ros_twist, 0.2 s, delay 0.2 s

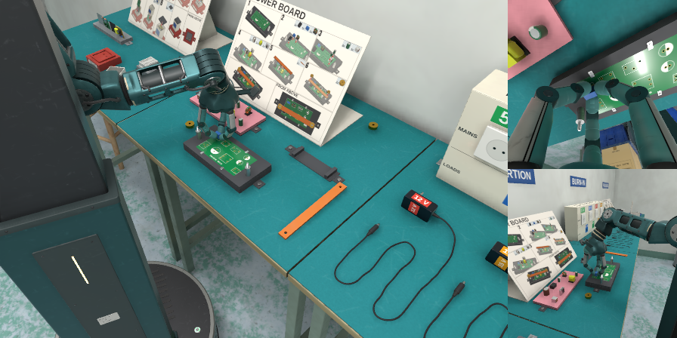R 108 -382 44, -2 7 -100, -81 59 6, 8, tips 0 -11 151, 11 6 151, -12 7 151. Base. Camera -715 -174 754, 66 -24 -71, -36 -93 -2

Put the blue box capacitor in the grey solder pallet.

twist: {linear: {x: 0.010, y: -0.001, z: -0.001}, angular: {x: 0.00, y: 0.00, z: 0.00}}
gripper: {position: 0.000}
thumb: {thumb_x: 0.000, thumb_y: 0.000, thumb_z: 0.000}
index: {index_x: 0.000, index_y: 0.000, index_z: 0.000}
middle: {middle_x: 0.000, middle_y: 0.000, middle_z: 0.000}
cmd_vel: {linear: {x: 0.000, y: 0.000}, angular: {z: 0.00}}
